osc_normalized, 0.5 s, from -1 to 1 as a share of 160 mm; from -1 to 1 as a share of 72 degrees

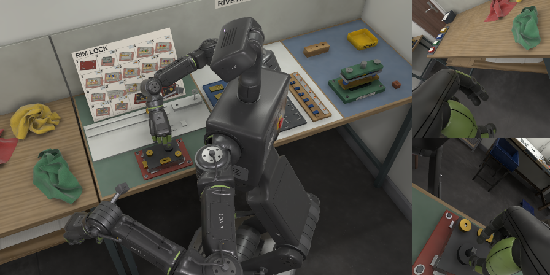R 347 -42 900, -3 2 -100, -64 77 3, 10, tips 15 29 125, 15 65 125, 6 44 74, -10 40 66, -21 39 59. L 300 484 1101, 0 -1 -100, -100 0 0, 36, tips 15 -21 125, 24 -72 126, 6 -72 126, -10 -40 66, -22 -39 60. Base. Camera -233 861 2169, 27 -59 -76, -92 -39 -2

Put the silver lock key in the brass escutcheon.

[-0.005, -0.001, 0.086, 0.000, 0.000, 0.000, 0.80, 0.000, 0.000, 0.000, 0.000, 0.000, 0.000, 0.000, 0.000, 0.000, 0.000, 0.000, 0.000, 0.000, 0.000, 0.000, 0.000, 0.000, 0.000, 0.000, 0.000, 0.000, 0.24, 0.000, 0.000, 0.000, 0.000, 0.000, 0.000, 0.000, 0.000, 0.000, 0.000, 0.000, 0.000, 0.000, 0.000, 0.000, 0.000, 0.000, 0.000]
